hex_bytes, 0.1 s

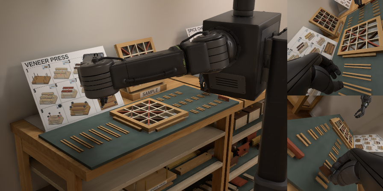R 308 656 1863, -19 98 7, -73 -10 -67, 2, tips 12 32 105, 17 47 105, 3 47 104, -8 33 56, -18 33 51. L -150 541 1383, 0 100 0, -2 0 -100, 13, tips 13 -27 105, 20 -52 106, 5 -52 105, -8 -34 56, -18 -33 50. Base. Camera 705, 0 35 94, 100 0 0

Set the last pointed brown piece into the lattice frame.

8298CC7A38267EC87FFFF800800800800800800800800800800800800800800800800800800800800800D74800800800800800800800800800800800800800800800800800800
